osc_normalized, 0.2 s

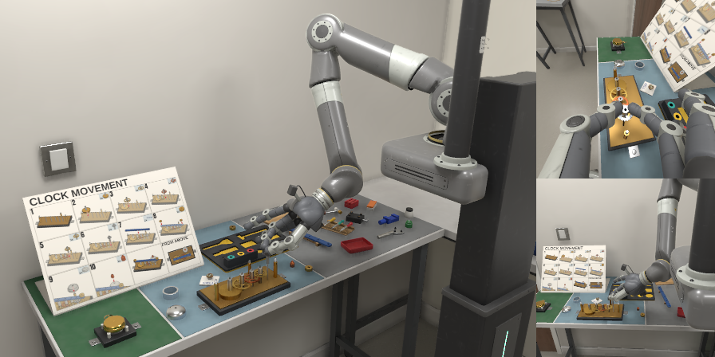R 293 407 984, 16 81 -57, 98 -18 2, 6, tips 0 -16 175, 30 95 177, 0 13 178, -30 96 176. Camera -691 1082 1599, 78 -53 -34, -56 -83 0

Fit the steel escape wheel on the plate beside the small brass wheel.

[0.001, 0.001, -0.070, 0.000, 0.000, 0.000, 1.00, 0.000, 0.000, 0.000, 0.000, 0.000, 0.000, 0.000, 0.000, 0.000, 0.000, 0.000, 0.000]
